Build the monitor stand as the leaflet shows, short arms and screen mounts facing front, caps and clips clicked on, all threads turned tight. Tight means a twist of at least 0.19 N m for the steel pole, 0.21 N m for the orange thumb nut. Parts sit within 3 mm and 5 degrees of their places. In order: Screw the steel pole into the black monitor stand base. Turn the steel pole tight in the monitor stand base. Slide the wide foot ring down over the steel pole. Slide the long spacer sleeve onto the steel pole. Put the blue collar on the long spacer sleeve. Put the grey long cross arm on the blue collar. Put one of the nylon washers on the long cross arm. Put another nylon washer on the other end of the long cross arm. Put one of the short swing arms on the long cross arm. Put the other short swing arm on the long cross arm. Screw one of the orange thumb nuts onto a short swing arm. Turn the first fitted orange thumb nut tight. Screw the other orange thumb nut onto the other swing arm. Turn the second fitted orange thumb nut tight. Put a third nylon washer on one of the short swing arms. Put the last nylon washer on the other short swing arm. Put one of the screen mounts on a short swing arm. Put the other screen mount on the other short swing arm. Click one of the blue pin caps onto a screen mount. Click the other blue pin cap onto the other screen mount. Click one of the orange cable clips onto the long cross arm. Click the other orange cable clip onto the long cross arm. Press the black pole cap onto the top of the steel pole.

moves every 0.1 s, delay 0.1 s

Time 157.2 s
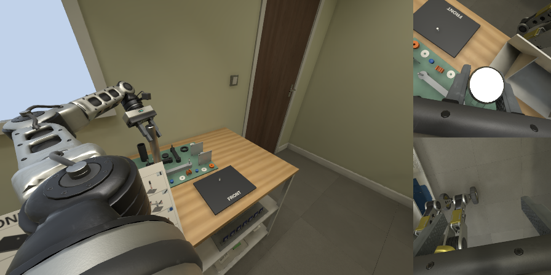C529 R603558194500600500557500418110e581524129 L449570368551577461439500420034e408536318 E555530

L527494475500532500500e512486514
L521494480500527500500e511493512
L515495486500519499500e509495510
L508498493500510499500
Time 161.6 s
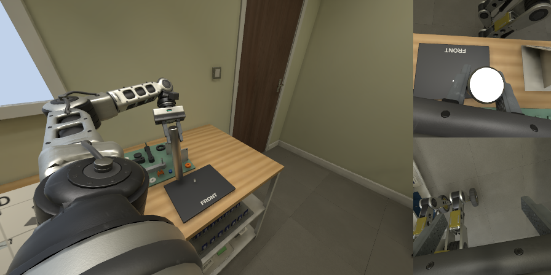C529 R603557194500600500557500418110e581524129 L475568359525577441408500460034e421532332 E555530

L534502505
L525504504
L514506502
L506508500
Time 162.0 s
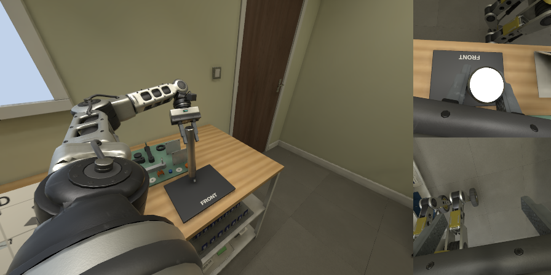C529 R603557194500600500557500418110e581524129 L486570360525577441408500460034e427535337 E555530

L502509500
L500506500
hold
hold
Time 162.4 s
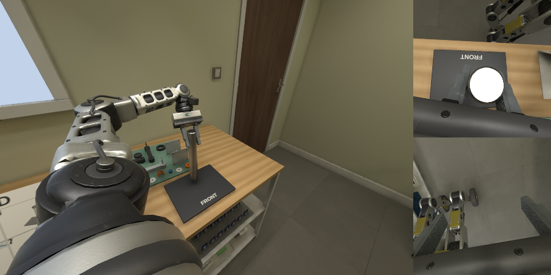C529 R603557194500600500557500418110e581524129 L487573360526577441408500460034e427535337 E555530

hold
L500498500
hold
L500499500
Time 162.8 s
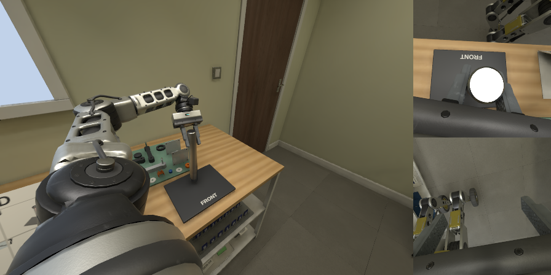C529 R603557194500600500557500418110e581524129 L486573360526577441408500460034e427535337 E555530

L500502500
L500504500
L500504500
L500504500
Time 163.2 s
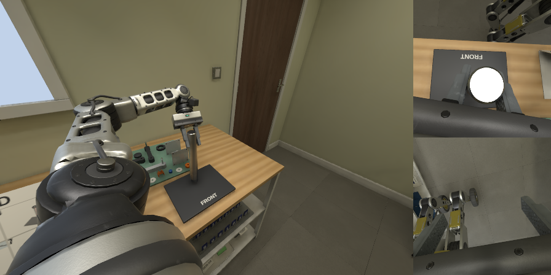C529 R603557194500600500557500418110e581524129 L487574361526577441408500460034e427535337 E555530

L500504500
L499505500
L499499500
hold
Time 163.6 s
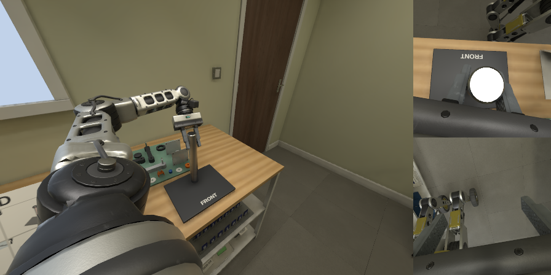C529 R603557194500600500557500418110e581524129 L487575361526577441408500460034e427535337 E555530

hold
hold
hold
hold
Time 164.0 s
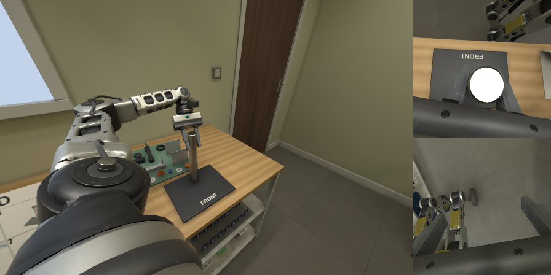C529 R603557194500600500557500418110e581524129 L487575360526577441408500460034e427535337 E555530

hold
hold
hold
hold
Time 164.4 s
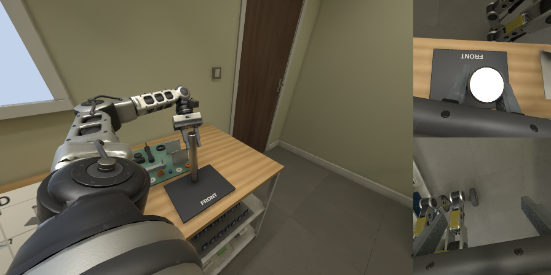C529 R603557194500600500557500418110e581524129 L487575360526577441408500460034e427535337 E555530

Le501497500
hold
Le501499500
Le501500500
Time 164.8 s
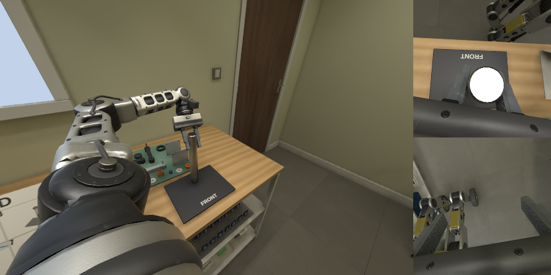C529 R603558194500600500557500418110e581524129 L487576360526577441408500460034e427535337 E555530

Le501500500
hold
hold
L498499500e501499500
